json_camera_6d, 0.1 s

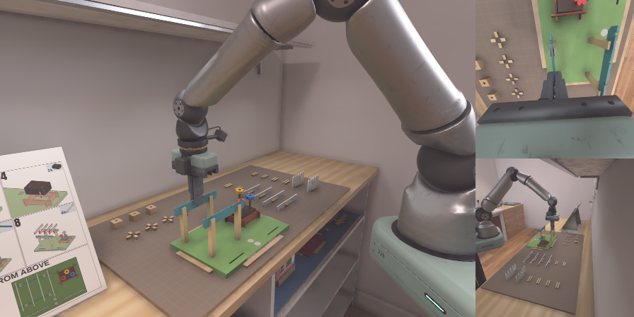R -100 99 695, 2 96 29, 78 17 -60, 2. Base. Camera 1202, 0 -96 -27
{"arm": {"position": [-0.100, 0.099, 0.695], "rotation": [0.625, -0.240, 0.743, 0.781, 0.172, -0.601], "gripper": 0.002}, "base": [0.000, 0.000, 0.000]}

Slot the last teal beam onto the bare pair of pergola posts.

{"arm": {"position": [-0.098, 0.101, 0.699], "rotation": [0.625, -0.242, 0.742, 0.780, 0.171, -0.602], "gripper": 0.000}, "base": [0.000, 0.000, 0.000]}
